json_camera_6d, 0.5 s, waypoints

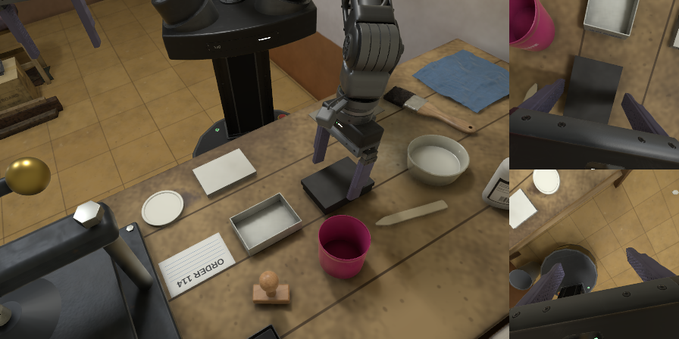R -370 -242 687, 10 65 75, -98 19 -3, 110. L 161 9 703, -5 72 69, -48 -62 62, 101. Camera 601, -10 -65 -75
{"right": {"position": [-0.370, -0.242, 0.687], "rotation": [0.160, 0.737, -0.657, -0.981, 0.190, -0.027], "gripper": 0.110}, "left": {"position": [0.161, 0.009, 0.703], "rotation": [-0.876, 0.304, -0.374, -0.480, -0.623, 0.618], "gripper": 0.101}}

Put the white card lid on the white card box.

{"right": {"position": [-0.369, -0.242, 0.687], "rotation": [0.160, 0.736, -0.658, -0.982, 0.189, -0.027], "gripper": 0.110}, "left": {"position": [-0.020, -0.025, 0.736], "rotation": [-0.790, -0.001, -0.613, -0.477, -0.626, 0.617], "gripper": 0.101}}
